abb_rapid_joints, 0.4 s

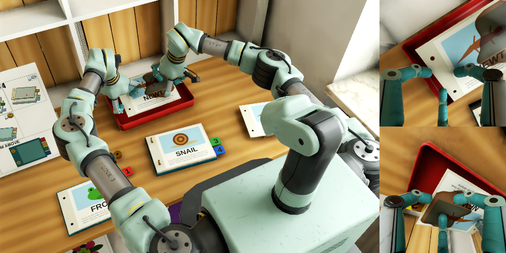R joints 85 9 -81 53 -130 93 105, 688 -43 73, 23 15 -96, -3 99 14, 45, tips 0 -31 135, 26 16 132, -26 15 132. L joints 89 18 -94 53 -108 79 -80, 702 114 65, 23 -23 -95, -6 -97 22, 46, tips 0 31 133, 27 -15 132, -27 -15 133. Torso joints 278. Base. Camera -170 299 977, 56 -28 -78, -45 -89 0
T_ROB_R: MoveAbsJ [84.6,9.1,-80.8,52.6,-130.0,92.8,104.7], vmax, fine, tool0;
T_ROB_R: g_MoveTo 45.5;
T_ROB_R: Set_thumb [0.0,-30.9,134.7];
T_ROB_R: Set_index [26.5,15.6,132.3];
T_ROB_R: Set_middle [-26.5,15.5,132.3];
T_ROB_L: MoveAbsJ [88.6,17.9,-93.7,52.5,-107.8,79.5,-80.5], vmax, fine, tool0;
T_ROB_L: g_MoveTo 46.1;
T_ROB_L: Set_thumb [0.0,31.2,132.9];
T_ROB_L: Set_index [26.6,-15.3,132.4];
T_ROB_L: Set_middle [-27.2,-15.4,133.1];
Set_torso [278.2];
Set_base [0.0,0.0,0.0];

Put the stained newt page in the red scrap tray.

T_ROB_R: MoveAbsJ [84.5,8.4,-80.5,51.4,-129.9,91.8,104.2], vmax, fine, tool0;
T_ROB_R: g_MoveTo 30.5;
T_ROB_R: Set_thumb [0.0,-23.9,131.2];
T_ROB_R: Set_index [26.7,15.8,132.5];
T_ROB_R: Set_middle [-27.0,15.6,131.9];
T_ROB_L: MoveAbsJ [88.5,16.8,-93.6,50.8,-107.5,79.2,-81.3], vmax, fine, tool0;
T_ROB_L: g_MoveTo 42.7;
T_ROB_L: Set_thumb [0.0,30.9,133.4];
T_ROB_L: Set_index [25.9,-12.1,131.6];
T_ROB_L: Set_middle [-26.2,-10.4,131.1];
Set_base [-0.1,0.1,0.0];
